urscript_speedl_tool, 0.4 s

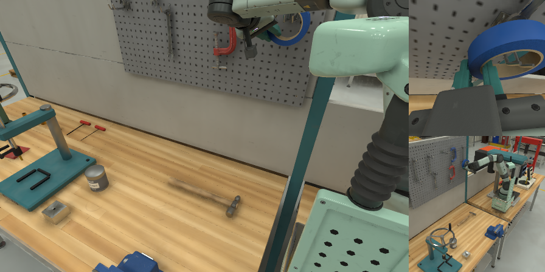R 191 151 726, 66 42 63, 73 -57 -38, 20. Camera 745, 0 57 82, 100 1 0

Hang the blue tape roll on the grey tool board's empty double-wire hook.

speedl(in_tool([-0.037, -0.033, 0.050, 0.00, 0.00, 0.00]), a=5)
rq_move(255)
